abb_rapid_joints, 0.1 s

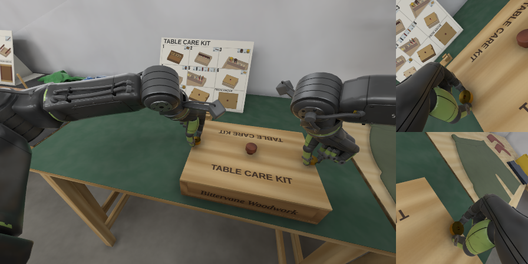R joints 125 32 -116 109 -91 102 -48, 459 -205 86, -1 -1 -100, 43 -90 0, 9, tips 15 30 124, 15 63 125, 6 44 63, -10 41 57, -22 41 52. L joints 100 44 -83 119 70 -82 64, 466 110 91, 1 0 -100, -98 21 -1, 11, tips 15 -29 124, 15 -65 126, 7 -45 63, -10 -43 56, -22 -42 51. Torso joints 234. Base. Camera 105 19 415, 76 18 -63, 22 -97 0
T_ROB_R: MoveAbsJ [124.8,32.1,-116.0,109.3,-91.1,101.6,-47.9], vmax, fine, tool0;
T_ROB_R: g_MoveTo 8.8;
T_ROB_R: Set_thumb [15.3,29.7,123.7];
T_ROB_R: Set_index [15.2,62.6,125.2];
T_ROB_R: Set_middle [6.2,44.4,63.3];
T_ROB_R: Set_ring [-9.8,41.4,56.8];
T_ROB_R: Set_little [-21.5,40.7,52.0];
T_ROB_L: MoveAbsJ [100.4,43.7,-83.4,118.7,69.8,-81.7,64.2], vmax, fine, tool0;
T_ROB_L: g_MoveTo 10.7;
T_ROB_L: Set_thumb [14.9,-29.2,124.1];
T_ROB_L: Set_index [15.3,-65.1,125.6];
T_ROB_L: Set_middle [6.6,-44.6,62.8];
T_ROB_L: Set_ring [-9.9,-43.1,55.8];
T_ROB_L: Set_little [-21.8,-42.2,50.6];
Set_torso [234.2];
Set_base [0.0,0.0,0.0];

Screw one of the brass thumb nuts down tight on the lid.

T_ROB_R: MoveAbsJ [124.5,31.5,-116.0,108.3,-90.5,102.1,-46.0], vmax, fine, tool0;
T_ROB_R: g_MoveTo 0.0;
T_ROB_R: Set_thumb [19.1,63.1,109.3];
T_ROB_R: Set_index [22.3,29.2,108.4];
T_ROB_R: Set_middle [6.1,44.8,62.7];
T_ROB_R: Set_ring [-9.9,41.5,56.9];
T_ROB_R: Set_little [-21.3,41.2,51.6];
T_ROB_L: MoveAbsJ [100.4,43.7,-83.4,118.7,69.8,-81.7,64.1], vmax, fine, tool0;
T_ROB_L: g_MoveTo 0.0;
T_ROB_L: Set_thumb [14.7,-39.5,121.1];
T_ROB_L: Set_index [17.0,-52.7,122.2];
T_ROB_L: Set_middle [6.6,-44.7,62.7];
T_ROB_L: Set_ring [-10.0,-43.3,55.6];
T_ROB_L: Set_little [-21.3,-41.9,50.9];
